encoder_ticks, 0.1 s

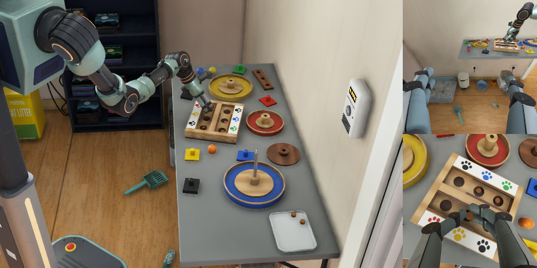R joints 23 -3 68 -26 -75 132, 608 -303 80, 29 -38 -88, -63 -76 13, 7, tips 0 -14 146, 12 6 146, -12 13 146. L joints -8 44 85 119 -52 -4, 516 336 197, 61 -72 -34, -78 -62 -8, 126, tips 0 75 145, 12 -74 147, -12 -74 147. Torso joints 883. Base. Camera -709 -1155 1213, 65 43 -63, 56 -83 0
2310,2017,2825,1752,1196,3547,7,0,-14,146,12,6,146,-12,13,146,1960,2553,3012,3400,1456,1999,126,0,75,145,12,-74,147,-12,-74,147,883,0,0,2048

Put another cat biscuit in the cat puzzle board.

2312,2010,2802,1737,1216,3561,0,0,-11,144,12,7,146,-12,9,145,1959,2553,3013,3401,1456,1999,126,0,75,145,12,-74,147,-12,-74,147,883,0,0,2048
